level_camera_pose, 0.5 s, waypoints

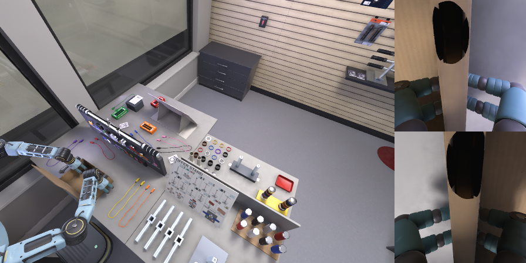R -587 1144 392, 0 100 0, -86 0 50, 6, tips 19 -9 105, 19 12 108, -19 13 109, -19 -9 104. L -816 1144 523, 1 100 0, -86 1 50, 6, tips 19 9 107, 19 -13 107, -19 -13 106, -19 9 107. Base. Camera 1930, 2 79 62, 100 -3 0
R353786348500600500414500550006t500500500i500500500m500500500r500500500 L296786381501600500414501550006t500500500i500500500m500500500r500500500 B500500500

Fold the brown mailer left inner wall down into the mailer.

R353788348500600500413500550005t500499501i500499498m500498498r500500502 L296786381501600499414501550003t500499499i500501500m500502500r500499500
